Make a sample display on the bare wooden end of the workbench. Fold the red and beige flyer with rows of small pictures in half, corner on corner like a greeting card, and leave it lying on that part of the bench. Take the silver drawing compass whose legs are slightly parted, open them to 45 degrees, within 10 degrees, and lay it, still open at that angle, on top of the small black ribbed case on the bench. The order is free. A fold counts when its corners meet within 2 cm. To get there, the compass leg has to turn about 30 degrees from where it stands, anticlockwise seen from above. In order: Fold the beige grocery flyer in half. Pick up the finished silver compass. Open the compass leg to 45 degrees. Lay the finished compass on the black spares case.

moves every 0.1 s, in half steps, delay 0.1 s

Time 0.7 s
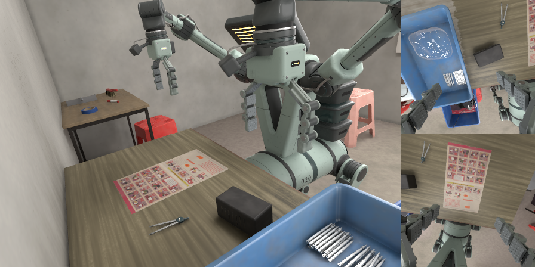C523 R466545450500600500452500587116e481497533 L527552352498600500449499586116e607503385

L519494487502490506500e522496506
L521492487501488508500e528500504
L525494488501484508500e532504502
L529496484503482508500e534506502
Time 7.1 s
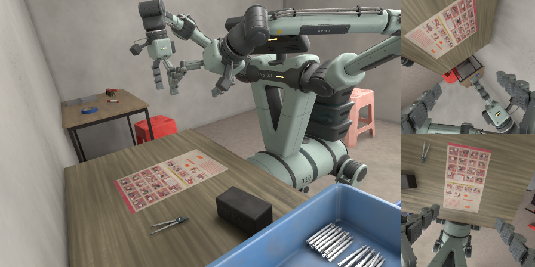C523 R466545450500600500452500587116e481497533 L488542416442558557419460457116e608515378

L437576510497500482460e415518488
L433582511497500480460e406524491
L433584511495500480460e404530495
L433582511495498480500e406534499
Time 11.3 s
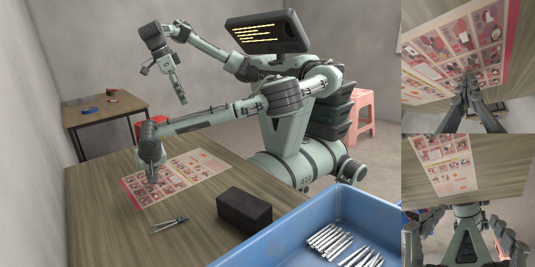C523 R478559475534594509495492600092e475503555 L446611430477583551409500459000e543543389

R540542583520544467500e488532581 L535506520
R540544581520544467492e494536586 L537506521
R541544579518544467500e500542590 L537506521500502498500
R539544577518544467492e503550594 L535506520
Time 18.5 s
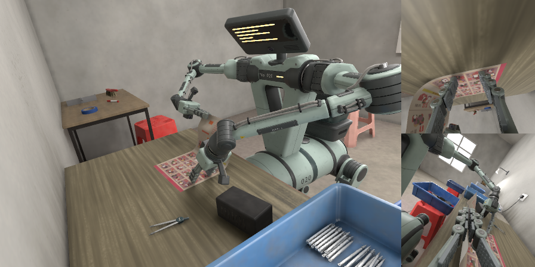C523 R492580483554506416419476447001e485551612 L486610424465576554416500446050e587541370

R454480469525504460500
R452484469525502462500
R450488468525502462500
R448492466525504462500
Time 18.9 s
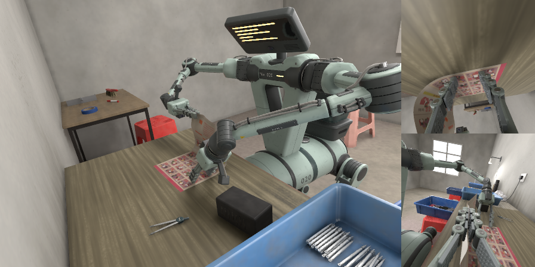C523 R480575475554505416417517447001e477547604 L486610424465576554416500446050e587541370

R446496466525504460500e469480452
R446502466525504460500
R448506464527504462500
R448512466527504464500
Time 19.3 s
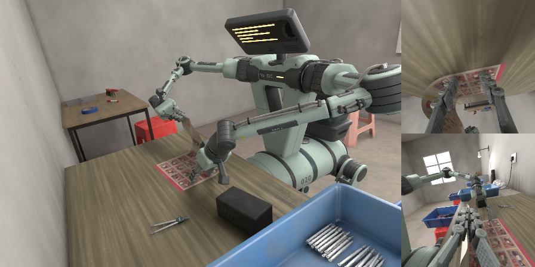C523 R468576468554506416426551456001e470543592 L486610424465576554416500446050e587541370

R448518468527504464500
R450526468527504462500
R452530469527504462500e479512452
R456538471527506462500
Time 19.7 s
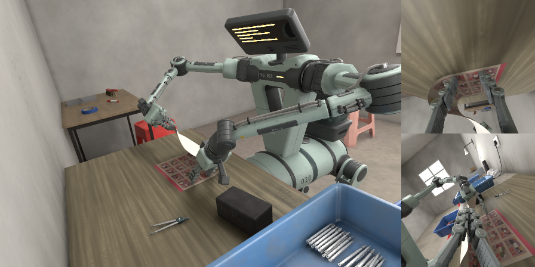C523 R458581462554507416441575468001e465543581 L486610424465576554416500446050e587541370

R458544473529506462500
R460548473529504464500
R466552476528504466500e487526455
R473548482524506472500
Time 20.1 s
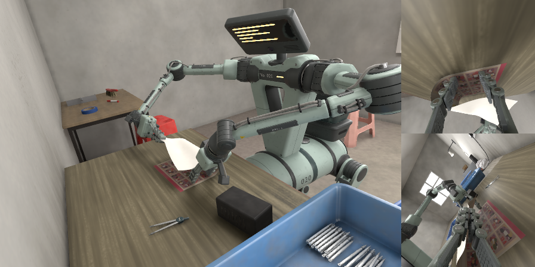C523 R450591456554510417465593488001e461547569 L486610424465576554416500446050e587541370

R479538488520506479500
R490520493511502489500
R498508498504502496500
hold
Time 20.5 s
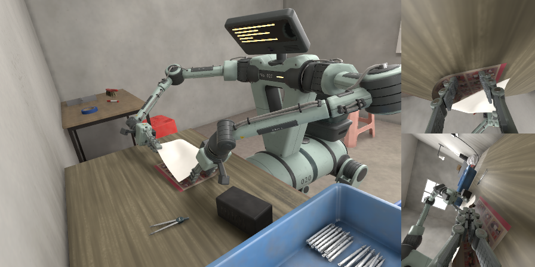C523 R447596455553512416474597498001e460549565 L486610424465576554416500446050e587541370

hold
hold
L502500500500500500507
L504496496
R498506498502500496500 L514490479
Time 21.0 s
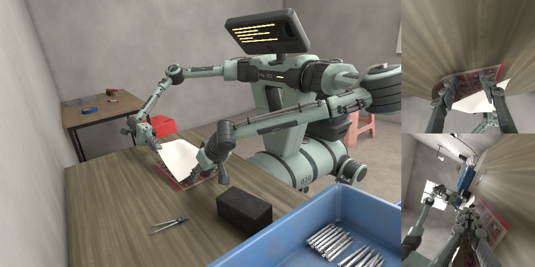C523 R447596454553512416474597498001e460549566 L486610423465576554416500446050e588541370

R498512498504500494500 L525484462498502500500e530492498
R496518498507502492500 L531470464494512502500
R496522498509502489500 L529454480488524503500
R496524498511502489500 L524440502482536503500
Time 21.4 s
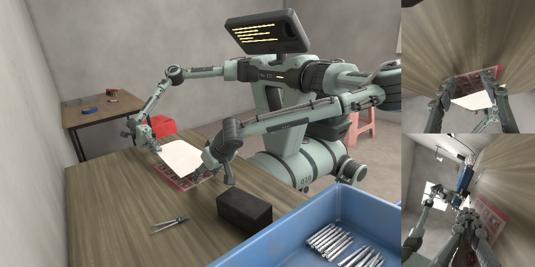C523 R446599454553513416479598502001e460551563 L492605417468578554412497452057e594539370

R494524498511502489500 L519434521476548504503
R494524498509502489500 L510446535474552504500
R496524498509502491500 L499462540474550504504
R496520498509502493500 L491480543476550504500e436462520
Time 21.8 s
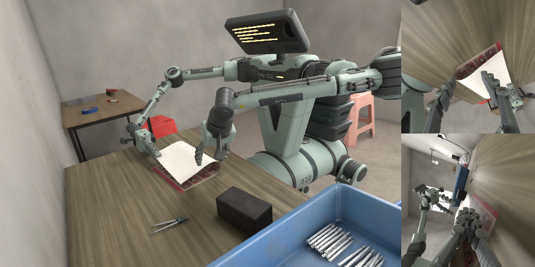C523 R445605453553515417488599509001e460553560 L495593422483586547402488486062e586532372

R498514498506502494500 L489492547476552504503
L487498549476550504500
L484500553476550504504
L482502553475550506500
